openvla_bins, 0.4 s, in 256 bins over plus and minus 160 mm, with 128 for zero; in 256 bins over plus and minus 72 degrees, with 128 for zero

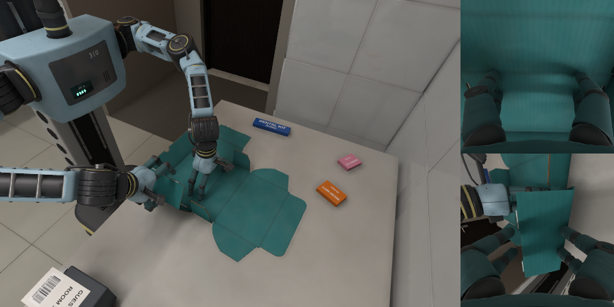R -186 81 711, 34 7 94, -39 92 8, 64, tips 19 -40 123, 19 40 124, -19 39 123, -19 -40 123. L -73 88 842, -3 70 72, -51 61 -61, 112, tips 18 66 131, 19 -67 130, -19 -67 130, -19 69 129. Base. Camera 684, 4 -69 -72

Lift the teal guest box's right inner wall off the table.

144 105 143 128 128 128 138 128 128 128 128 127 128 128 129 128 128 128 128 128 128 128 128 128 128 232 128 128 128 128 129 129 128 128 129 128 127 129 128 128 128
